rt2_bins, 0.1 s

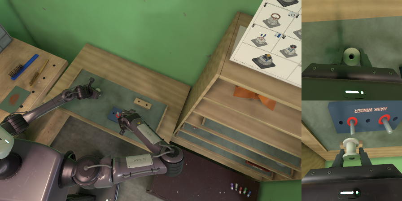R 458 -324 138, 54 -14 -83, 24 97 0, 39. L 621 -47 39, 53 -26 -81, -44 -90 0, 39. Base. Camera 42 -389 1282, 42 -2 -91, 13 -99 8

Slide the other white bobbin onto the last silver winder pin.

0 127 130 125 128 128 129 186 128 128 128 128 128 128 184 128 128 128
